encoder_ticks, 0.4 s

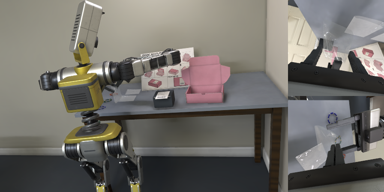R joints 88 59 -93 127 102 -44 68, 365 -62 139, 9 70 -71, 9 70 71, 1. L joints 74 41 -86 115 106 -41 -37, 356 -39 116, -10 -81 -58, 99 -12 0, 72. Torso joints 354. Base. Camera -1061 -486 571, 92 16 -35, 11 -98 -17
3054,2719,992,3490,3210,1544,2827,1,2889,2510,1074,3358,3250,1582,1630,72,354,0,0,2048

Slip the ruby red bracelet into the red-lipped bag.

3054,2719,992,3490,3210,1544,2826,0,2889,2508,1074,3356,3250,1582,1630,110,354,0,0,2048
